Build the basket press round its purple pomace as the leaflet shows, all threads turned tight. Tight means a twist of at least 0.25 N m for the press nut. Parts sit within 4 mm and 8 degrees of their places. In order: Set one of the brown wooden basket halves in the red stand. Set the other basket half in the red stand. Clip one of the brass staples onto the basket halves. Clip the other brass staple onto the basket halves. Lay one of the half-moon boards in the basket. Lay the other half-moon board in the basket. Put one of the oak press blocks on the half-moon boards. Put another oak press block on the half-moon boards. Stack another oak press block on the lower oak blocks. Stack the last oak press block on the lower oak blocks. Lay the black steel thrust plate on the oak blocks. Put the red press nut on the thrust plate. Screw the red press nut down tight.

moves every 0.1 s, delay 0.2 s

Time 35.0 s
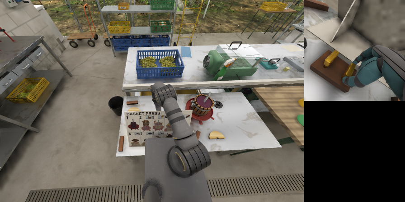C555 R522691354520598500499500400020t513516605i512561605m505536562e520594323

R501474500500501500500m500500497
R502471500500505500500
R503475500500511500500m500500497
R506480500500521500500
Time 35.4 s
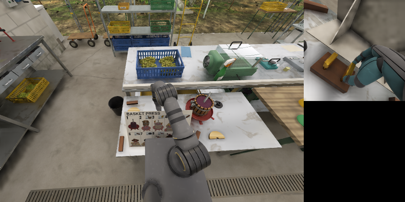C555 R523687354520598500499500400018t513518604i513561605m505536558e521591322

R508483501500530500500
R511484501500536500500m500500498e518490501
R511485501499538501500e519489500
R513484501499539501500e520486498
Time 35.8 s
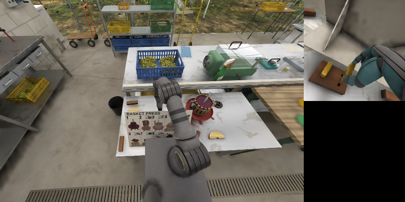C555 R524679354520598496478501403018t513518604i513561605m505536555e525585321

R514484501500540501500m500501499e522484497
R518483502500540500500e522481493
R520482502500540500500e522480491
R524479502500540500500e521479489
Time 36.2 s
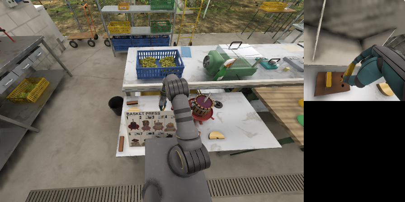C555 R528674354515598487436500423019t513518604i513561605m505537554e531581321

R527478503500540500500
R531475503500540500500
R534474504500539500500
R536474504500539501500
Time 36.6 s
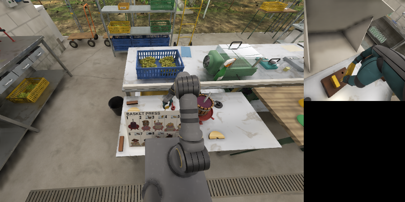C555 R535667355508598482407500462019t512518604i513561605m505537553e539574317

R537476504500539501500
R538479504500540500500
R539481505500540500500
R539484505500540500500
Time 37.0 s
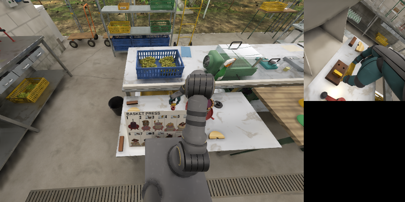C555 R547659356498598480400500509019t512518604i513561605m505537553e546566311

R538487506500539500500t506538483i506461481e506489486
R537490506500539500500
R537492507500539500500
R538494507500540500500
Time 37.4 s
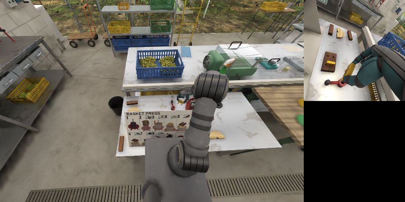C555 R560653358489598484416500555019t513518604i513561605m505537553e550561305

R538495507500540500500
R537496506500539500500
R535497506500537500500
R529500505500531500500
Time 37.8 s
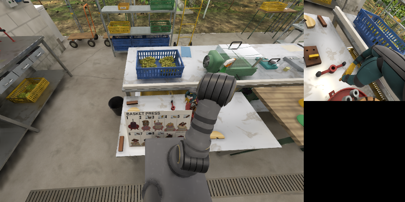C555 R573651360482598490451500587019t516518605i512561605m505537553e551558301

R523502504500524499500t501538482
R513502502500514499500
R506501501
R501500500500502500500
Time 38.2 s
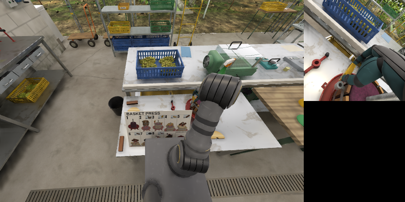C555 R583650362480598498488500599019t516518604i512561605m505537553e551557298

hold
hold
R500508501500497500500
R500517501500494500500
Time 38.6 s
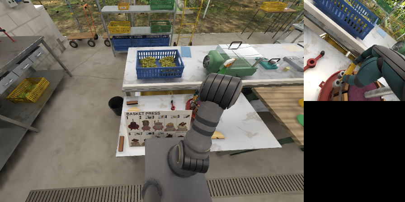C555 R585651362480598499495500600019t514518604i512561605m505537553e551557298

R501523501
R501522500
R500518500
R500515500
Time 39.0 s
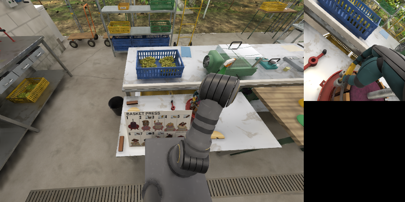C555 R585655363480598498490500599019t514518604i512561605m505537553e553559301

R500510500
Rt501538483i507460481
hold
hold
